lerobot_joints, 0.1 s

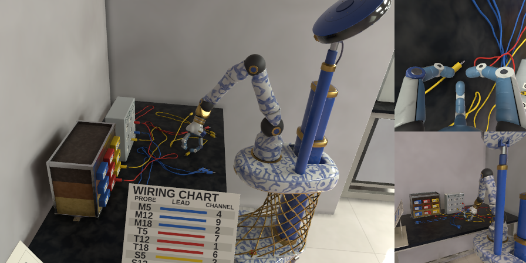R joints -4 18 -28 131 68 39 -62, 472 -34 24, 39 35 -85, 90 -35 27, 25, tips 0 -21 132, 18 10 132, -17 10 132. Torso joints 468. Base. Camera 710 1411 990, -17 -85 -50, -99 15 7
{"j1.pos": -4.1, "j2.pos": 18.5, "j3.pos": -28.0, "j4.pos": 130.6, "j5.pos": 68.4, "j6.pos": 39.4, "j7.pos": -61.8, "grip.pos": 17, "thumb_x.pos": 0.0, "thumb_y.pos": -20.5, "thumb_z.pos": 132.3, "index_x.pos": 17.5, "index_y.pos": 10.3, "index_z.pos": 132.2, "middle_x.pos": -17.3, "middle_y.pos": 10.3, "middle_z.pos": 132.2, "t1.pos": 468.0, "forward.pos": 0.0, "left.pos": 0.0, "turn_left.pos": 0.0}

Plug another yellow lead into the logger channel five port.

{"j1.pos": -3.7, "j2.pos": 20.3, "j3.pos": -25.9, "j4.pos": 132.1, "j5.pos": 73.7, "j6.pos": 37.6, "j7.pos": -66.4, "grip.pos": 17, "thumb_x.pos": 0.0, "thumb_y.pos": -19.1, "thumb_z.pos": 132.4, "index_x.pos": 16.6, "index_y.pos": 9.9, "index_z.pos": 132.3, "middle_x.pos": -16.4, "middle_y.pos": 9.9, "middle_z.pos": 132.2, "t1.pos": 468.1, "forward.pos": 0.0, "left.pos": 0.0, "turn_left.pos": 0.0}
